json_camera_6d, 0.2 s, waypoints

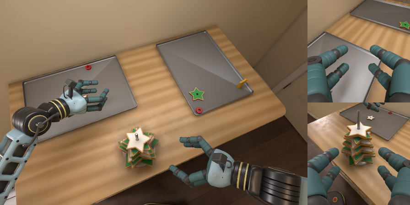R 76 150 475, -82 -11 56, 40 -81 43, 64, tips 19 -40 131, 19 40 131, -19 43 131, -19 -43 131. L -191 -39 601, 53 -39 75, 78 56 -26, 35, tips 19 26 131, 19 -25 131, -19 -26 131, -19 26 131. Base. Camera 668, 4 -45 -89
{"right": {"position": [0.076, 0.150, 0.475], "rotation": [-0.408, -0.574, -0.710, 0.399, -0.812, 0.426], "gripper": 0.064, "thumb": [0.019, -0.040, 0.131], "index": [0.019, 0.040, 0.131], "middle": [-0.019, 0.043, 0.131], "ring": [-0.019, -0.043, 0.131]}, "left": {"position": [-0.191, -0.039, 0.601], "rotation": [0.319, -0.727, -0.608, 0.783, 0.563, -0.262], "gripper": 0.035, "thumb": [0.019, 0.026, 0.131], "index": [0.019, -0.025, 0.131], "middle": [-0.019, -0.026, 0.131], "ring": [-0.019, 0.026, 0.131]}, "base": [0.000, 0.000, 0.000]}

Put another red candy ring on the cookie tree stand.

{"right": {"position": [0.076, 0.149, 0.475], "rotation": [-0.407, -0.574, -0.711, 0.399, -0.812, 0.427], "gripper": 0.064, "thumb": [0.019, -0.040, 0.131], "index": [0.019, 0.040, 0.131], "middle": [-0.019, 0.043, 0.131], "ring": [-0.019, -0.043, 0.132]}, "left": {"position": [-0.214, -0.070, 0.632], "rotation": [0.239, -0.766, -0.597, 0.891, 0.417, -0.178], "gripper": 0.035, "thumb": [0.019, 0.025, 0.131], "index": [0.019, -0.026, 0.131], "middle": [-0.019, -0.026, 0.131], "ring": [-0.019, 0.026, 0.131]}, "base": [0.000, 0.000, 0.000]}
